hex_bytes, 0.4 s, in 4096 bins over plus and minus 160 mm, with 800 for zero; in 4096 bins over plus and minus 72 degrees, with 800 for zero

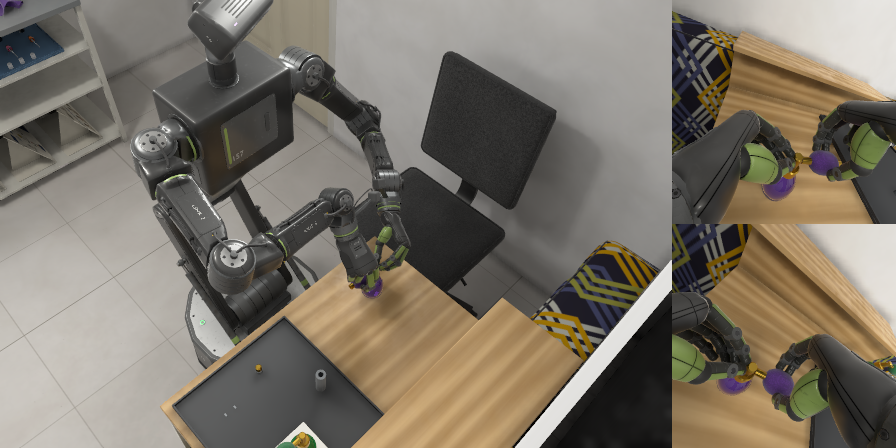R 87 1218 787, -5 100 1, 59 3 -80, 29, tips 11 26 124, 24 70 125, 5 70 125, -10 43 56, -22 41 51. L 137 1228 830, -51 51 -69, -80 0 60, 0, tips 16 -40 124, 22 -51 124, 4 -52 123, -12 -52 120, -27 -55 108. Base. Camera 1332, 2 79 62, 100 -2 0

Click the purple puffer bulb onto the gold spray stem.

7A1802804800800800D8C8087F780C80380F8038008008008008008008008008007D77F17C1800800800FFF7B08218037FC7BB818800800800800800800800800800800800800
